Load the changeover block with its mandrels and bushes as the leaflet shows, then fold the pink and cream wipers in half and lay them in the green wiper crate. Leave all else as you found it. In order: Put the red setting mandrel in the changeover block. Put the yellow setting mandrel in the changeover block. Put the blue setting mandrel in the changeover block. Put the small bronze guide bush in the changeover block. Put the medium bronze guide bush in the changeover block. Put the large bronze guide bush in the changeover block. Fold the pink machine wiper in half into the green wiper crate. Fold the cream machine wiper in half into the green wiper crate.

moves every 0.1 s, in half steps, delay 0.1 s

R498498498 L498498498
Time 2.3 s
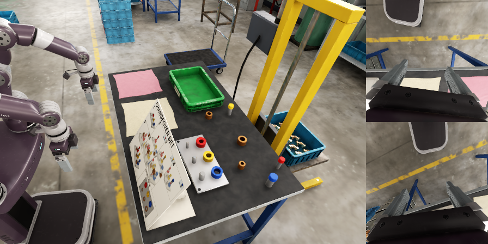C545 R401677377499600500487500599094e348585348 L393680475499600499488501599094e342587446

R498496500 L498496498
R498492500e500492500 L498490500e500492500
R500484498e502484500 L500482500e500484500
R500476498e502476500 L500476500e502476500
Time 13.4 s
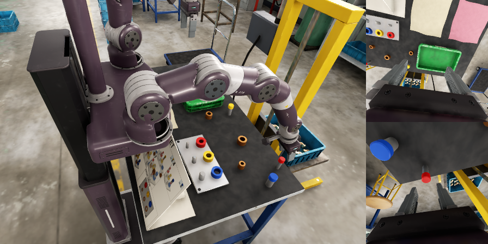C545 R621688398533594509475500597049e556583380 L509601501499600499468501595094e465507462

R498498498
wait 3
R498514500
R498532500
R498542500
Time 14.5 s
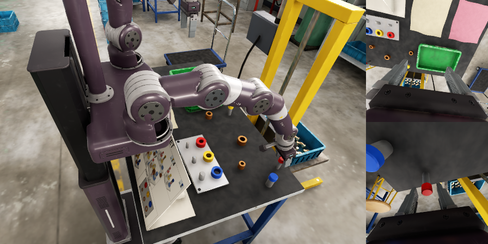C545 R621700398533594509474500597049e555595379 L509601501499600499468501595094e465507462

hold
hold
hold
R498498498500500500460
R498498498500500500460
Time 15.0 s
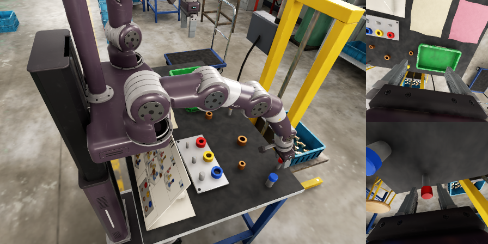C545 R621702398533594509474500597049e555597379 L509601501499600499468501595094e465507462

R498498498500500500463
hold
R498494500
R496478500502502500500
R490458502
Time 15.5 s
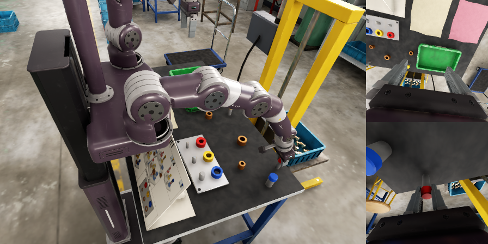C545 R621701398533594509474500597025e555597379 L509601501499600499468501595094e465507462

R459454512502502504500
R427460525504502506500
R406472532504502506500
R398484533504502508500
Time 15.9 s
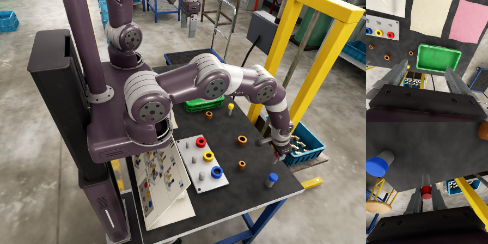C545 R613693401531594510476498597025e554582382 L509601501499600499468501595094e465507462

R396490535504502508500
R396492535504504508500
R396492535504504508500
R394492537504502508500e474468543 Le502502502
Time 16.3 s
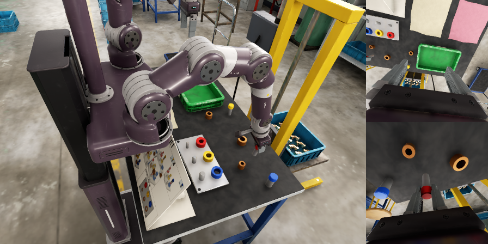C545 R591690408527596512478494597025e548571389 L509601501499600499468501595094e466507462

R394492537504502508500e470472545
R394492539506502508500e464476544 Le502498502
R394492537506502508500
R394492535504502508500
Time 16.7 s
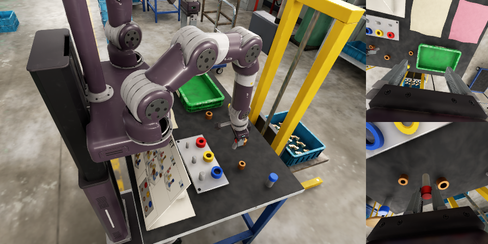C545 R569689416522596514481490598025e541565398 L509601501499600499468501595094e466507462

R394492535500504506500
R396492533498504500500
R400494534494504494500
R411500530493504488500
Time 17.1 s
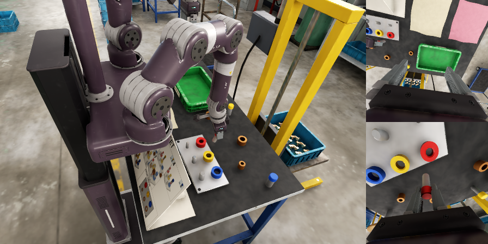C545 R547687423521597514484490598025e529561409 L509601501499600499468501595094e466507462

R437510519491506484500
R464516508491506484500
R484510501494502490500
hold
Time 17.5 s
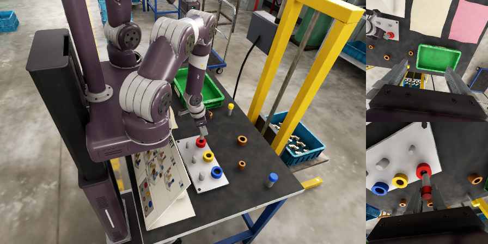C545 R533689428532594505487499599025e513564423 L509601501499600499468501595094e466507462

hold
R498498498
hold
R500502496
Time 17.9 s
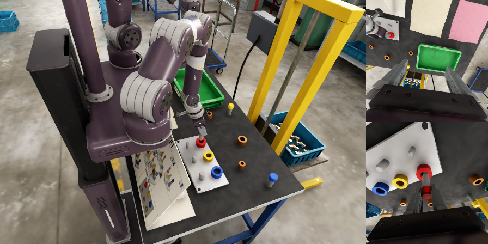C545 R533689428534594505487500599025e512565424 L509601501499600499468501595094e466507462

R502506494
R504508492
R504506492
R502506494
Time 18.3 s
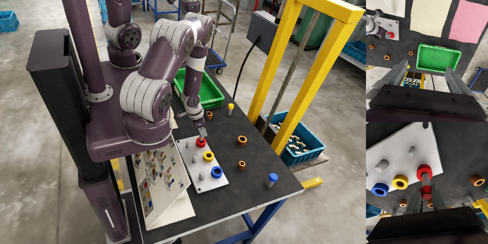C545 R533691427534594504487500599025e513566423 L509601501499600499468501595094e466507462

R502506496
R500508498
R498508498
R500510498
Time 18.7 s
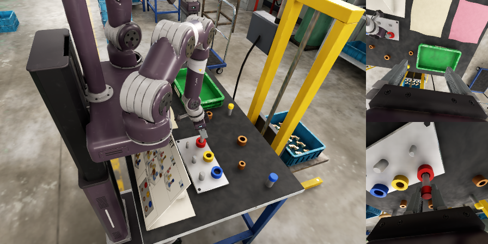C545 R534693427534594505487500599025e514568423 L509601501499600499468501595094e466507462

R500510498
R500508498
R500508498
R500510496
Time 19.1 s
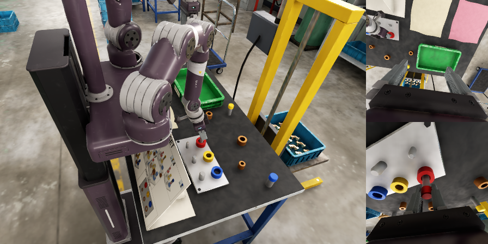C545 R534695427533594505487500599025e514571424 L509601501499600499468501595094e466507462

R500508498
R500506498
R500506498
R500504498
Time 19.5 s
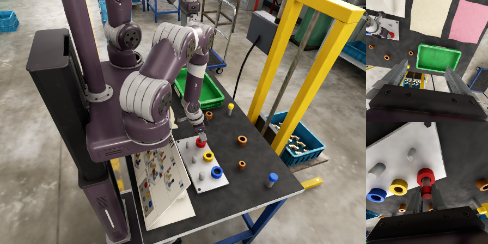C545 R534697427533594505487500599025e514573424 L509601501499600499468501595094e466507462

R500504498
R500506498
R500498498
hold
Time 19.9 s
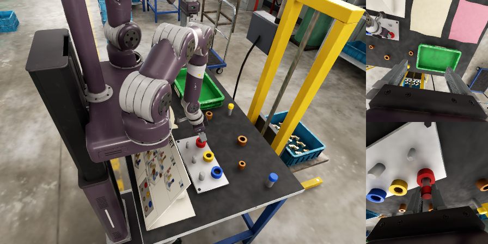C545 R533698427534594504487500599025e514573424 L509601501500600499468501595094e466507462

hold
hold
hold
hold
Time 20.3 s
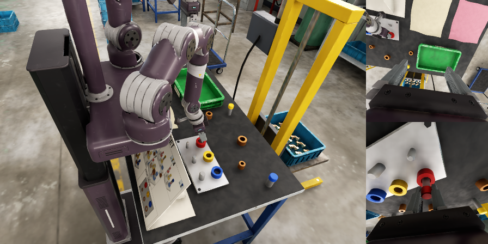C545 R534698427533594505487500599025e514573424 L509601501499600499468501595094e466507462

R500498496500500500523 L502500496
L512514495
R500496498 L526532491502502498494
R498478498 L545552486
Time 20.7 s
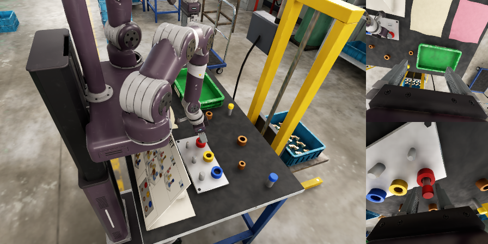C545 R534698427533594505487500599048e514573424 L510603501499600499468501595094e467508463

R498456496 L557568485500502500491
R502448494502492504500 L563576483
R509448488504482510503 L565580481502502498496
R521456469503476514500 L565578481
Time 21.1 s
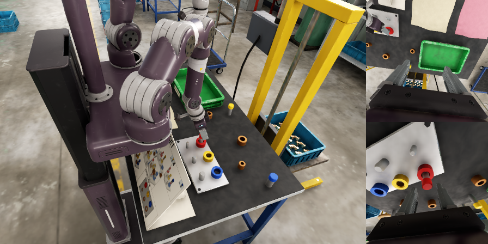C545 R534691427533594505486499599048e515565422 L520615499499600499469500595083e480514468

R536466452503472514500 L565578481500502498495
R547474438499470512500 L565578481
R551480430493472512503 L565578483500502498496
R549484430487474511500 L565578483
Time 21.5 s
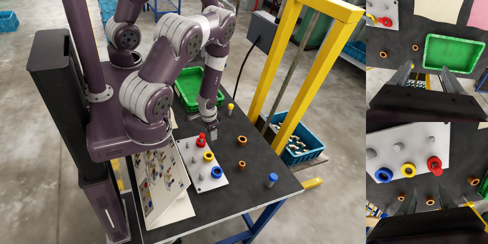C545 R540683419521597513467494594051e527556407 L535632496499600500470500596074e496526473

R545486436481474513500 L565578485500502498495
R543486438479474515500 L563578485
R545484438481474515503 L563580485500502496496
R551484432487472511500 L565578483
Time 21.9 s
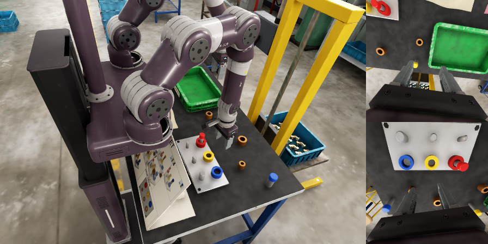C545 R552679403507600505447499585054e538552394 L551652492498600500472500596065e510542474

R559482427494468508500 L565578483502502498496
R564480423498466504500 L565578483502502498500
R566480421498466500504 L565578485502502494496
R566480421498464498500 L559578487503502484500
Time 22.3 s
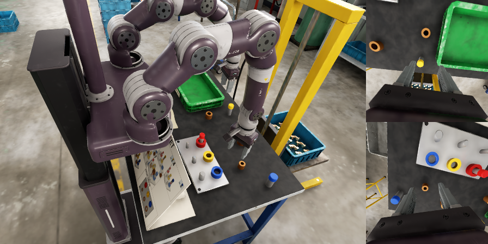C545 R564675388500600501428499570057e545550381 L566670489499600500473499596057e520562473

R566480423498464498500 L552576490505502476500
R565480425498464500500 L538560494507502476500
R563480425498464500503 L520540497505502480500
R563482425498468498500 L508520498503500486500
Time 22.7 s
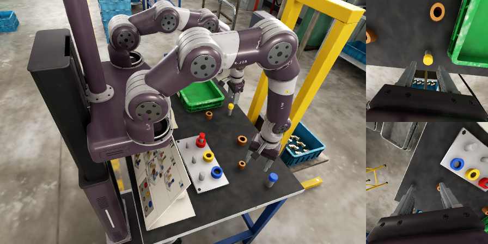C545 R579671371500600500412499548061e550549367 L577686487511599504474499597053e524579471

R561490431498470498500
R544502450498472498500
R527512471498474498500
R512508491500484500500
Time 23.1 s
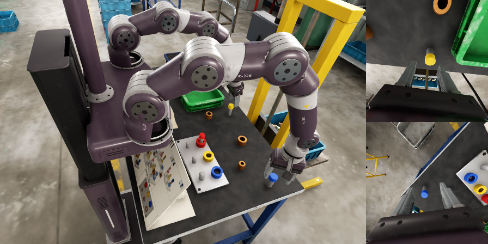C545 R591670356500600500404500526064e552553356 L578689486517598505474500597053e524580470

R502502500500494500500
hold
hold
hold
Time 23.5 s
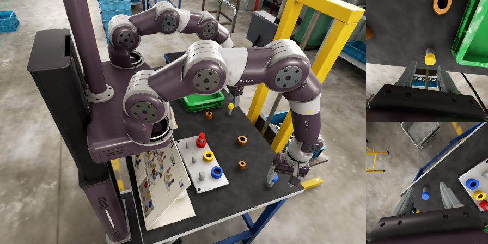C545 R593671354500600500402500519064e553555355 L578689487517598505474500597053e524580470

hold
R498498502
R498498504 L496496502
hold
hold
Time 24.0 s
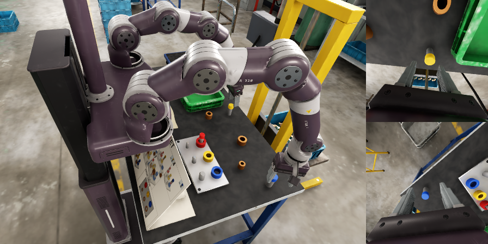C545 R593671355500600500402500519064e553555356 L578689487517598505474500597053e524580470

hold
L494512506
L492526510
L494536508500502500500
L496538504
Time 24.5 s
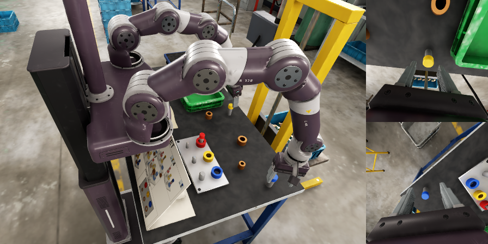C545 R593671355500600500402500519064e553555356 L577692488517598505474500597053e524582471

L496534502500500500500
L498526500
L498514500
hold
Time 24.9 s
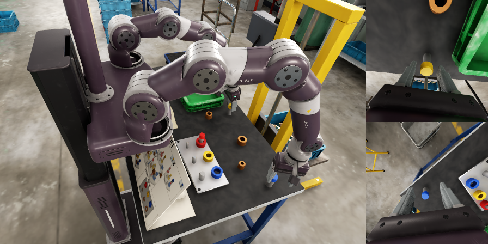C545 R593671355500600500402500519064e553555356 L577699488516599504475500597053e523591472

hold
hold
L498498500500500500460
L498498500500500500460
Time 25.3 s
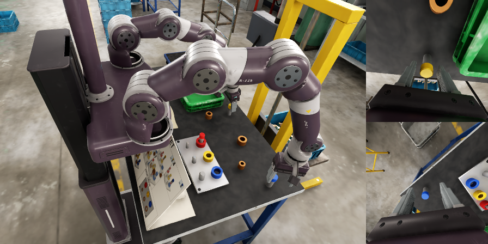C545 R593671355500600500402500519064e553555356 L577700488517599505475500597052e523591472

L498498500500500500462
hold
L496494500
L496478498
L496460492
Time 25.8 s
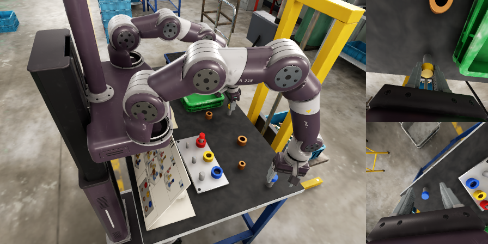C545 R593671355500600500402500519064e553555356 L577700488516599505475500597029e523591471

L484454465
L469458437498500502500
L460470416
L456482406496500502500
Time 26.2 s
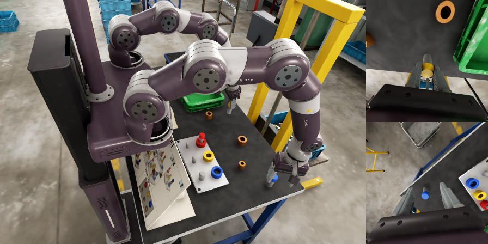C545 R593671355500600500402500519064e553555356 L574692481516599504475500597029e524579468

L456490404
L456490406494500502500
L456490406
L456492404494502502500
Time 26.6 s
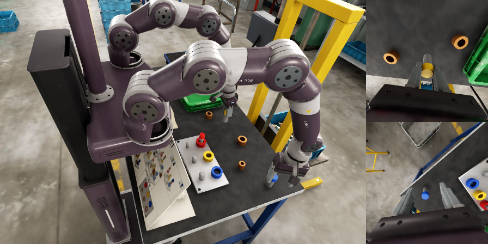C545 R593671355500600500402500519064e553555356 L565689460516599502475502597029e523570456

L454492402
L454490404496500502500
L454490404494500502500
L454490402494500504500
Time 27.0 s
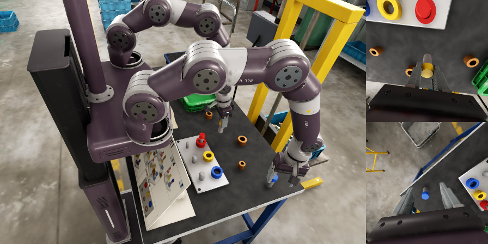C545 R593671355500600500402500519064e553555356 L555687440515599499475504597029e521565442

L456490402496500504500
L456492404
L458494408498500502500
L460498414500500500500
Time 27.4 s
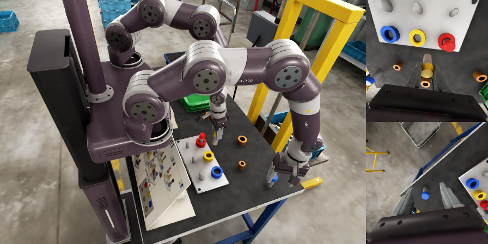C545 R593671355500600500402500519064e553555356 L546685419513599496475507597029e518562427

L467508438508500496500
R496496502 L481516467514498491500
L492510490510498492500
L496500498504500496500
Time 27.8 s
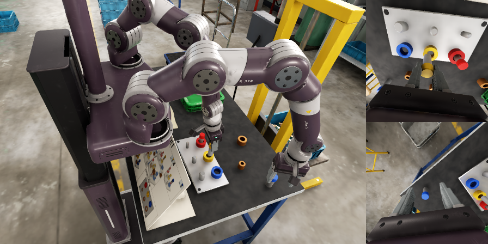C545 R593671355500600500402500519064e553555356 L540687405515599503475501597029e507566417

L498498500
hold
hold
L496500506
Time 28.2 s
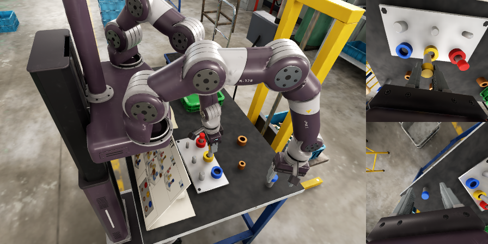C545 R593671355500600500402500519064e553555356 L540688405517598504475500597029e505568417

L496502510
L496504510
L496504510
L496504510
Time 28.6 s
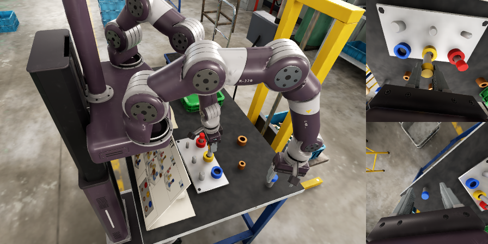C545 R593671355500600500402500519064e553555356 L539689406517599504475500597029e505568417

L496506508
L496508504
L496508502
L498508502
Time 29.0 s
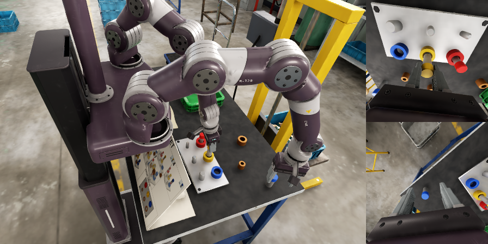C545 R593671355500600500402500519064e553555356 L539691408517599504475500597029e505570418

L498508502
L498508502
L498508502
L498508502
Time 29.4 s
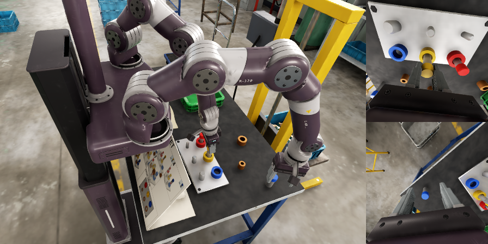C545 R593671355500600500402500519064e553555356 L539693408517599504475500597029e505572418

L498508502
L498508502
L498508502
L498508502
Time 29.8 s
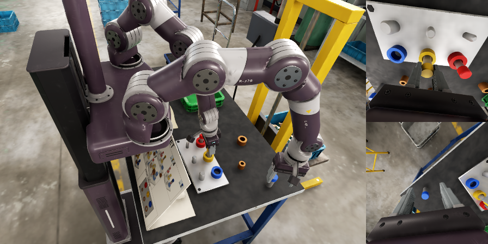C545 R593671355500600500402500519064e553555356 L539696408517599504475500597029e505575418

L498506502
L498504502
L498504502
L498506502
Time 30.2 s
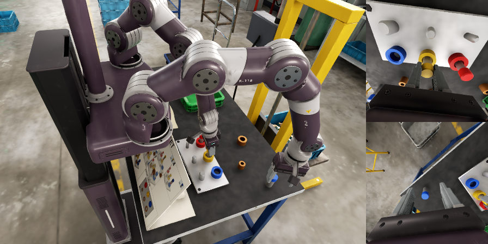C545 R593671355500600500402500519064e553555356 L539697408517599504475500597029e505576418

hold
L498498502
hold
hold
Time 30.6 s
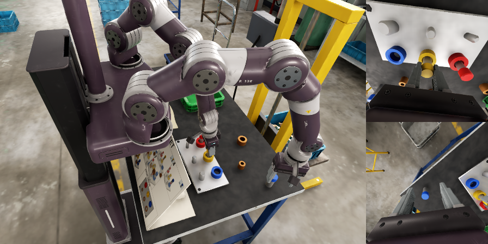C545 R593671355500600500402500519064e554555356 L539697408517599504475500597029e505576418

hold
hold
hold
R505510518500510500500 L498498502500500500524
